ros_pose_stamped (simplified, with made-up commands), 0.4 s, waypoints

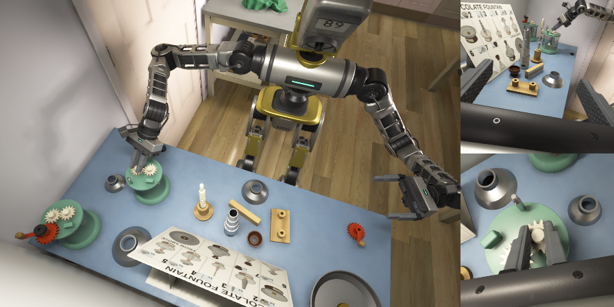R 477 -466 159, 62 -22 -75, -34 -94 -1, 18. L 389 310 235, 27 -96 -6, -96 -26 -8, 110. Base. Camera 791 -78 926, -51 -11 -85, -27 96 4
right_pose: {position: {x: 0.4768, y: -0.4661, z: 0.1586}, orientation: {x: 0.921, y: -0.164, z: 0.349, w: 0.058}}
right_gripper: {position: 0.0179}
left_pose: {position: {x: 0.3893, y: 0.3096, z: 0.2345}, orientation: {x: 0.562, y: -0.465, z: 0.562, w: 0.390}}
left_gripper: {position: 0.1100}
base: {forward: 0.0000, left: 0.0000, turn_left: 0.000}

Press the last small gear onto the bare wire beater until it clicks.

right_pose: {position: {x: 0.4764, y: -0.4658, z: 0.1577}, orientation: {x: 0.923, y: -0.165, z: 0.344, w: 0.056}}
right_gripper: {position: 0.0300}
left_pose: {position: {x: 0.3926, y: 0.3066, z: 0.2353}, orientation: {x: 0.564, y: -0.465, z: 0.559, w: 0.390}}
base: {forward: -0.0001, left: 0.0001, turn_left: 0.000}
